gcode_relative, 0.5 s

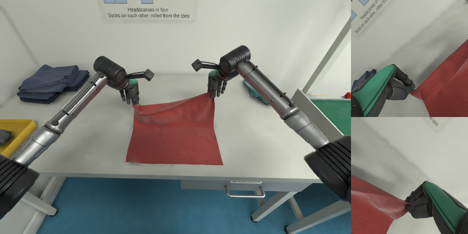R 662 -149 942, 0 0 -100, 100 1 0, 0, tips 15 43 124, 22 52 126, 3 50 126, -13 47 122, -27 48 109. L 636 162 925, 1 0 -100, -100 0 -1, 0, tips 15 -48 123, 22 -51 126, 8 -52 128, -12 -47 122, -28 -49 110. Base. Head 0 38. Camera 130 0 1324, 72 0 -69, 0 -100 0

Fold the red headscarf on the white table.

T1 G91 G1 X-37.9 Y0.4 Z0.2
T2 G91 G1 X-37.0 Y0.3 Z0.4 A0.0 B-0.3 C0.5 S0.0
M100 (base) 36.5 -1.1 0.0
